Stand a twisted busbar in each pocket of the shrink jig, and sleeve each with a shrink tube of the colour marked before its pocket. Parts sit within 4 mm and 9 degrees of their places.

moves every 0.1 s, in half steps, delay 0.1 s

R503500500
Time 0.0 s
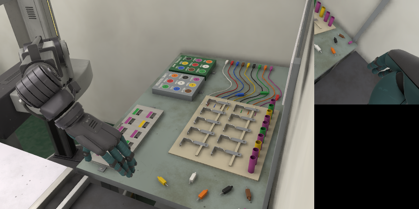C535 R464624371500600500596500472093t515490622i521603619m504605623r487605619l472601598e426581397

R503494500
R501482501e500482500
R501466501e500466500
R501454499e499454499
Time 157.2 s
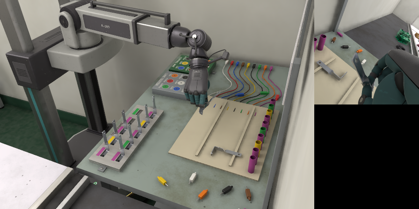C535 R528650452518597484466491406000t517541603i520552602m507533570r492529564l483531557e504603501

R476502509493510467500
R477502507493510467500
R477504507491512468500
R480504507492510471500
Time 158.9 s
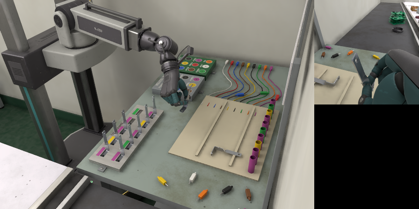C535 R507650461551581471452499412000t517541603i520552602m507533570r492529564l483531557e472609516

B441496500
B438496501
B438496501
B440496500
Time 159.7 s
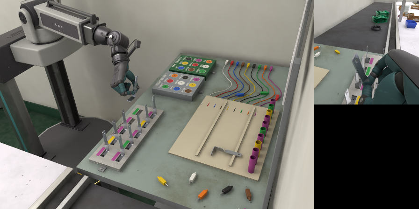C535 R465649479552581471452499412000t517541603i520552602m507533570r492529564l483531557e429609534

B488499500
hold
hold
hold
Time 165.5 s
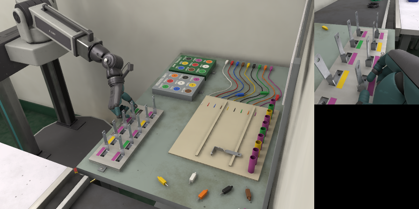C535 R461673480557580479451512414004t518531604i518565605m506535585r491531578l482531569e425625532

R497496500l500501501
Rm500501501
hold
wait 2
R501470498
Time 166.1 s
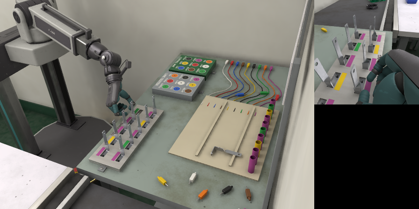C535 R460671480557580479451512414005t518531604i518565605m506536587r492531578l482532570e424624532

R501440498
R501424498500500503500
R504422495502498507500
R510438490503494515500
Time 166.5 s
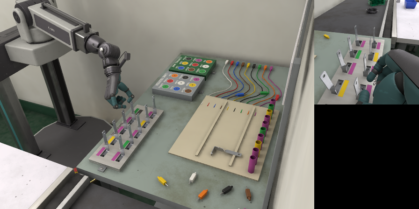C535 R460658480555581479451512414005t518531604i518565605m506536587r492532578l482532570e425611531

R515462484503490522500
R519482479504486528500
R520494477504484531500
R523498477505484534500
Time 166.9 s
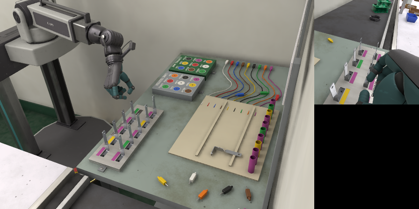C535 R463651476539591487458505409005t518531604i518565605m506536587r492532578l482532570e433604525

R521498479505484534500
R521498479505484534500
R521498479505486534500
R523498477505486534500
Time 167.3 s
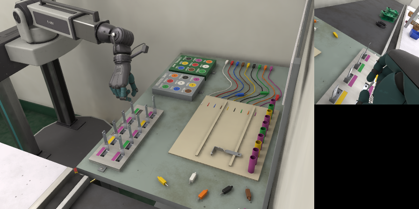C535 R466651473518598493467499406005t518531604i518565605m506536587r492532578l482532570e445602518

R521498479505484534500
R521500479506484535500
R521500479507486533500
R521500479506486532500
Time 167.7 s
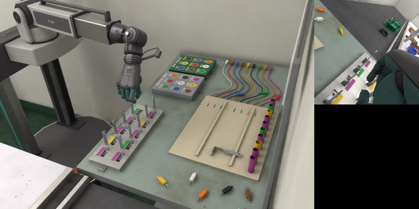C535 R470651468493600498479496402005t518531604i518565605m506536587r492532578l482532570e457601511

R520500480505484534500
R520500480505484534500
R521500479505484534500
R520502480506486532500
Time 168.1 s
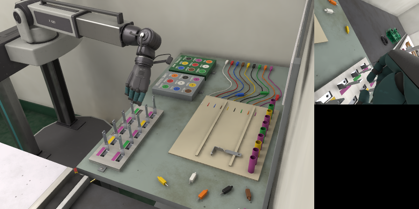C535 R474650464468595499492496400005t518531604i518565605m506536587r492532578l482532570e469602506

R519502482504486531500
R517500485503488525500
R514500488503490520500
R509500492502494514500
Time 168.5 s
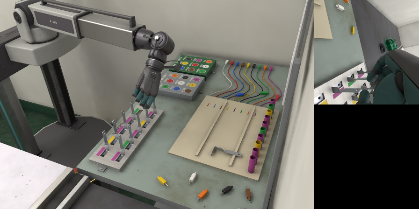C535 R477650460448585498503499400005t518531604i518565605m506536587r492532578l482532570e478605503

R505500494501496508500
hold
hold
R500502500500500500500
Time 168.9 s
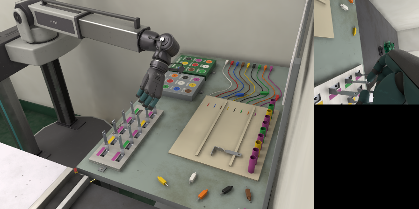C535 R478650459444583497505500400005t518531604i518565605m506536587r492531578l482532570e480605502

hold
hold
hold
B503500500
B510500500
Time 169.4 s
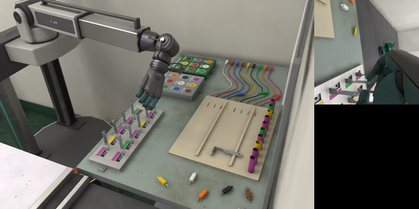C535 R478650459444583497505500400005t518531604i518565605m506536587r492532578l482532570e481605502

B521500500
B533501500
B542501500
B549501500
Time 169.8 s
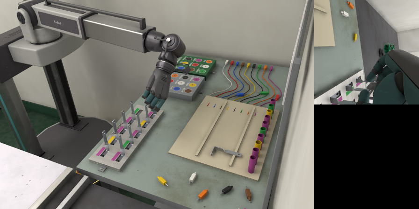C535 R487650455445583497505500400005t518531604i518565605m506536587r492532578l482532570e493606496

B555500500
B559500500
B560501500
B559501500
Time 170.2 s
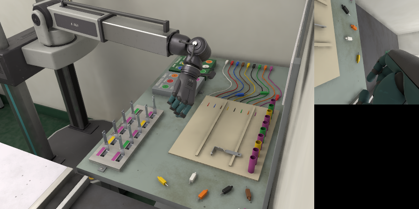C535 R509651444444583497505500400005t518531604i518565605m506536587r492532578l482532570e515605485

R500498500 B556501500
B550501500
B542500500
B534500499
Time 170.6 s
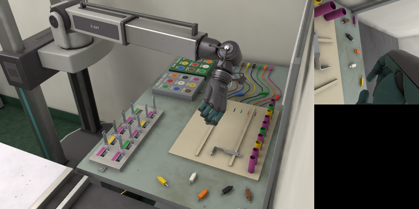C535 R531651433444583497505500400005t518531604i518565605m506536587r492532578l482532570e535605475

B524500499
B512500500
hold
hold
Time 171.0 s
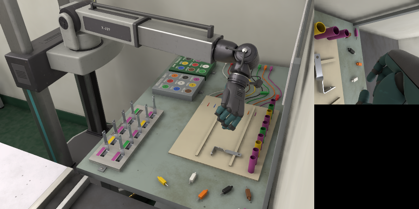C535 R538651429444583497505500400005t518531604i518565605m506536587r492532578l482532570e540605472

hold
hold
R501526498499500504500
R500554500500500510500
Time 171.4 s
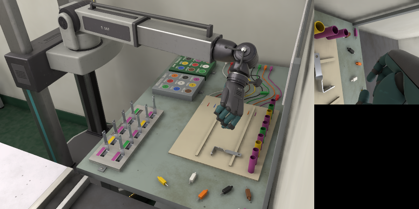C535 R538651430444583497505500400005t518531604i518565605m506536587r492532578l482532570e541607472

R500576500500500513500
R500586500499500514500
R500586500499500514500
R499578502500500513500
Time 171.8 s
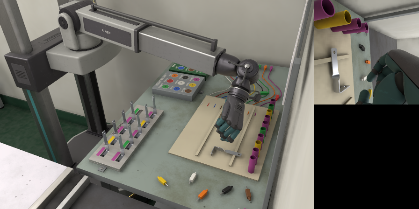C535 R537668430436577497505500400005t518531604i518565605m506536587r492532578l482532570e545625472

R500556500500498507500
R500534500500498503500
R500516500
R500506500500500500500
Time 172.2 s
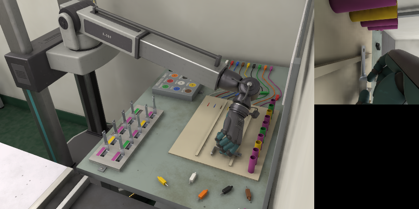C535 R537679430432573496506500400005t518531604i518565605m506536587r492532578l482532570e546634472

hold
hold
Rt499503500i500497499
Rt500505500i501495499
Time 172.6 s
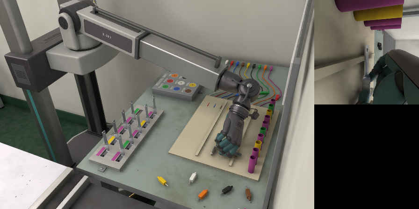C535 R537679430432573496506500400004t518532604i518564605m506536587r492532578l482532570e546634473

Rt500504500
Rt500503500i501496499
Ri500496499
Rt500502500i500496499
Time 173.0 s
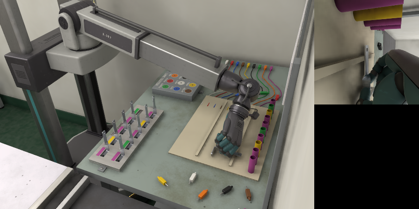C535 R537679430432573496506500400000t518536604i519559604m506536587r492532578l482532570e546634472

Rt500502500i500496499
Rt500502500i501496499
Rt500500499i500499499
Rt501504497i501496498m500499497r500499497l501500498
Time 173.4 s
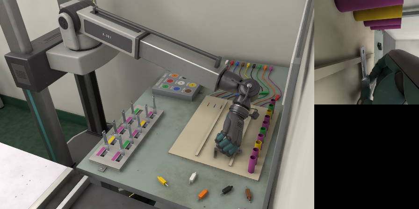C535 R537679430432573496506500400000t518538604i520555603m506536587r492532578l482532570e546634472

Rt501510494i502492494m500498496r500499496l501499496
Rt501511494i502491494m500498496r500499496l502499496
Rt501510495i502492495m500498496r500499496l502499496
Rm500498496r500499496l501500496
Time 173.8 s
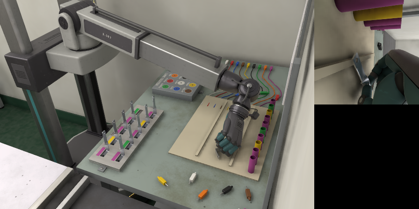C535 R537679430432573496506500400000t518541602i520552601m507534581r492530574l483531564e546634472

Ri502492495m500499496r500499496l501499496
Rm500499496r500499496l501499496
Rm500499496r500499496l501500496
R500496500m500499496r500499496
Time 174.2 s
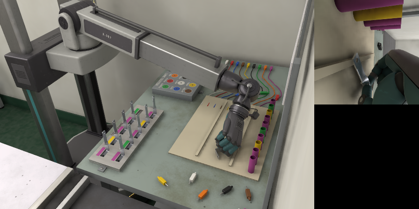C535 R537679430432573496506500400000t518541603i520552602m507533577r492529569l484530559e546634472

R500488500m500499496r500499496
R494470501499502494500m500499496r500500496l500501499
R486452505497506485500
R482438511494508478500m500500497r500500497l500500499
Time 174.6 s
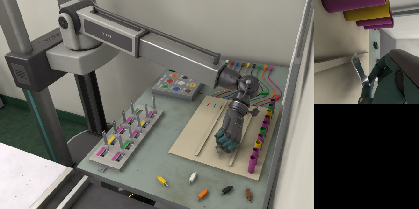C535 R536673431436577497504499400000t518541603i520552602m507532573r492529566l484531557e543628473

R479430514493510472500
R480436520493512467500
R485450526491512466500
R491462531493512467500
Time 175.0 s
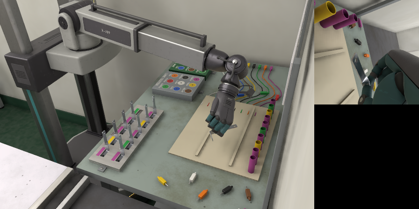C535 R533659436459591496493492401000t518541603i520552602m507532571r492528565l483531556e532613479

R495470534493510467500
R495476534491510466500
R496476535491512466500
R496476535493512467500
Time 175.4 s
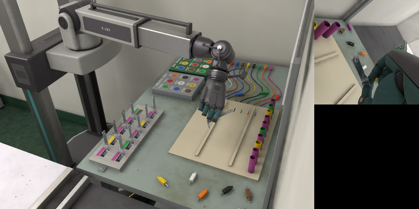C535 R533653444483598492482489402000t518541603i520552602m507532571r492528565l483531556e523606488

R496478535493512467500
R496482535493512467500
R496486535493510467500
R496492535492510464500
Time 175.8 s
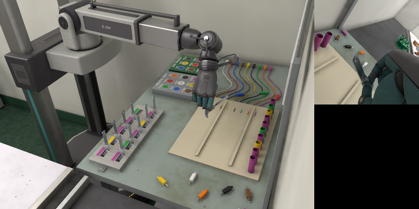C535 R532650450505599488472490404000t518541603i520552602m507532571r492528565l483531556e513603497

R496498535492512464500
R496502535493512467500
R497502533493512467500
R497502533493510467500
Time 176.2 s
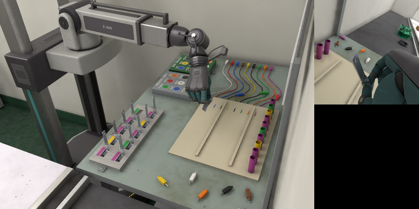C535 R532649458529594480461493408000t518541603i520552602m507532571r492528565l483531556e504605507

R497504533493510467500
R497504530493510470500
R498502526494508475500
R499502517496506482500
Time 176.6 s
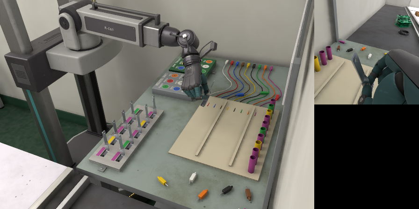C535 R532650465548584473454498411000t518541603i520552602m507532571r492528565l483531556e497608516

R500502510498504489500
hold
R500500500
R501500498500500500500
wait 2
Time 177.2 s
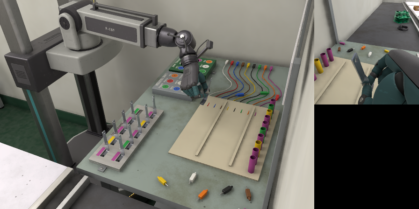C535 R532650466551581471452499412000t518541603i520552602m507532571r492528565l483531556e496609518

B497500500
B489499500
B477498500
B465498500
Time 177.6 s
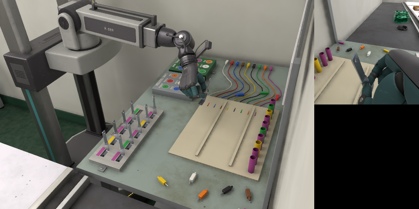C535 R527650469551581471452499412000t518541603i520552602m507532571r492528565l483531556e491609520

B454498500
B446497499
B441496499
B438496500
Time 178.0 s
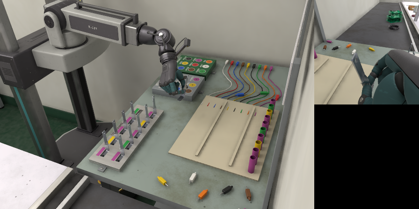C535 R507650477551581471452499412000t518541603i520552602m507532571r492528565l483531556e470609529

B437496500
B438496500
B442496500
B449497500
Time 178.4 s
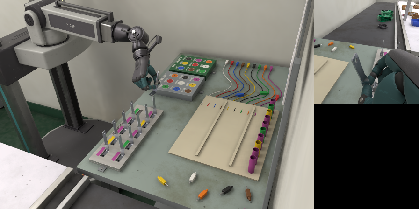C535 R482650488551581471452499412000t518541603i520552602m507532571r492528565l483531556e445609539

R502502497500500500500 B458497499
R504502498 B468498499
B479499500
Rt502510494i502492495m500501499r500501498
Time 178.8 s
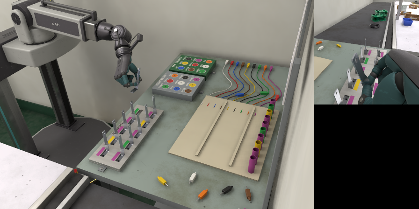C535 R468649494552581471452499412000t518541603i520552602m507532571r492528565l483531556e432609545

hold
hold
hold
hold
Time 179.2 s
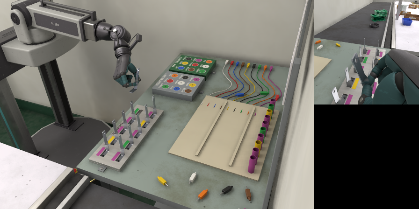C535 R468650493551581471452499412000t518541603i520552602m507533570r492529564l483531556e432609545

R504524498
R508552496499498502500
R509570494
R508576496499500502500
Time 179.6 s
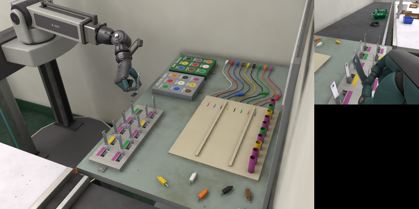C535 R470661493551581470452498412000t518541603i520552602m507533570r492529564l483531556e433617545

R508570496499500504500
R507556498500498503500
R506536499
R504520498
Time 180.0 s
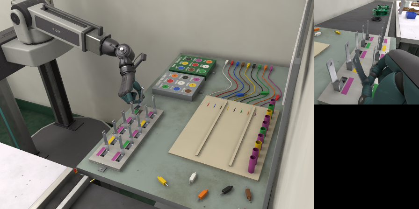C535 R471672493550581471453497412000t518541603i520552602m507533570r492529564l483531556e435627544

R501510498499500502500
hold
R500502500
hold
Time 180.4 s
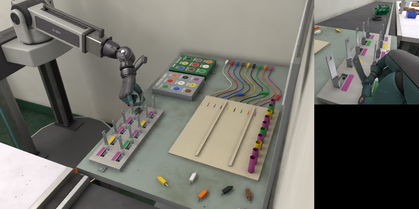C535 R471673493550581470453496412000t518541603i520552602m507533570r492529564l483531556e435629544

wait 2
R501506498
R502512497501500498500
R502512497
R501510498
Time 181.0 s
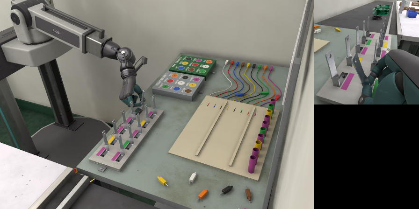C535 R471675492550581470453497412000t518541603i520552602m507533570r492529564l483531556e435630544

R501506498
R505502496
R505500496
R505502496
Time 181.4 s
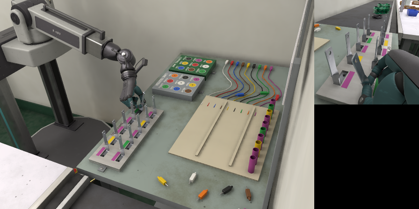C535 R472676492550581470453497412000t518541603i520552602m507533570r492529564l483531556e436631544

R503502500
R502504501498500499500
R502504504
R504502505500500497500
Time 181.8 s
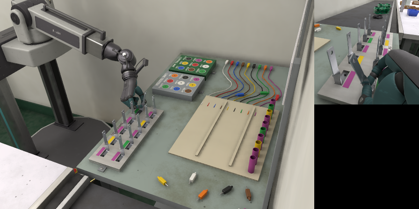C535 R472676492551581470453497412000t518541603i520552602m507533570r492529564l483531556e436632544

R502502504506500492500
R500504500511502488500
R497504498514504488500
R497504498513502490500
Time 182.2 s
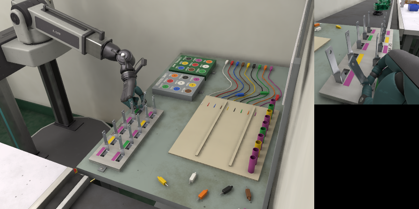C535 R472677493556579474451506413000t517541603i520553602m507533570r492529564l483531556e434631543

R495504496511502496500
R494504498509502502500
R496504499506500502500
hold
